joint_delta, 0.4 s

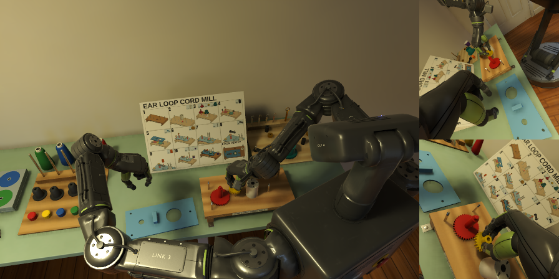R joints 98 13 -113 120 48 -75 107, 396 30 868, 0 0 -100, 98 21 0, 8, tips 15 36 124, 24 59 125, 7 59 125, -10 42 56, -22 42 51. L joints 83 55 -70 67 118 -100 -83, 488 339 977, -1 0 -100, 19 98 0, 15, tips 15 -26 124, 15 -68 126, 6 -44 74, -10 -40 66, -21 -39 59. Torso joints 379. Base. Camera -144 405 1770, 63 -32 -71, -48 -88 -3

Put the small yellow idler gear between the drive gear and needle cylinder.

R497506490507479514484492t500515495i498491497m499492496r500501500l501499501 L500500500500500500500499t500500500i500500500m500500499r500500500l500500500 B500500500
